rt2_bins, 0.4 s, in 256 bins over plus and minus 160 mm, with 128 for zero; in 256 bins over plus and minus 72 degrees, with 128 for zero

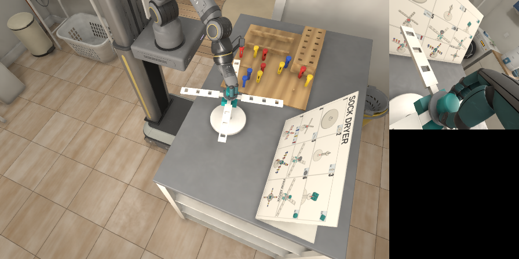R 452 -267 1041, 0 2 -100, 61 -79 -2, 23, tips 11 19 104, 18 56 106, 3 54 105. Base. Camera 595 -786 1717, -26 43 -87, 91 40 -7

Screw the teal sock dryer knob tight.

0 128 128 129 128 127 51 227 129 128 128 128 128 128 128 128 128 128 128 128
